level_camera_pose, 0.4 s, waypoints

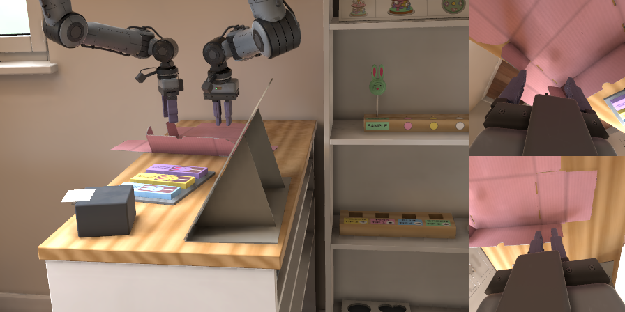R -51 425 1847, 2 99 14, 98 1 -22, 19. L -222 438 2001, 0 100 0, 28 0 -96, 80. Base. Camera 534, -1 28 96, 100 5 0
R487606712502599514598501478019 L444610750500600500528500404080 B500500500

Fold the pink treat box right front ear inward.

R491616692505598520595501470000 L444613743500600500482500402080
